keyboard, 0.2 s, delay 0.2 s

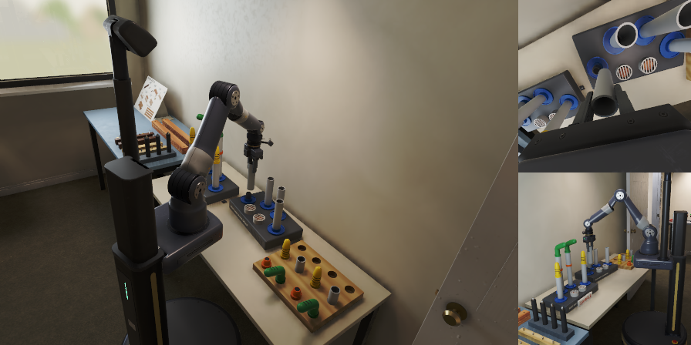R 29 811 1470, 0 100 -1, 51 -1 -86, 37. Base. Camera 1085, 4 49 87, 100 -8 0

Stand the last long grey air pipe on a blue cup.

> a1 f2 w2 x10
